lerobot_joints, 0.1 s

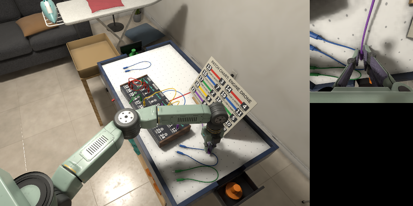R joints -11 88 88 57 85 89 -102, 840 -235 784, -8 -12 -99, 83 -56 0, 11. Torso joints 615. Base. Camera 348 -314 1660, 47 41 -78, 66 -75 0
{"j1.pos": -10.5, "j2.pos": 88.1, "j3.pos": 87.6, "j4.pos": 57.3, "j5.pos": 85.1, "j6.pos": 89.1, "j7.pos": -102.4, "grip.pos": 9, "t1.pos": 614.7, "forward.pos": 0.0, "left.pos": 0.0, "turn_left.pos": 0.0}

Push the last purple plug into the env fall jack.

{"j1.pos": -10.6, "j2.pos": 88.7, "j3.pos": 87.3, "j4.pos": 57.4, "j5.pos": 84.8, "j6.pos": 89.7, "j7.pos": -102.5, "grip.pos": 6, "t1.pos": 614.8, "forward.pos": 0.0, "left.pos": 0.1, "turn_left.pos": 0.0}
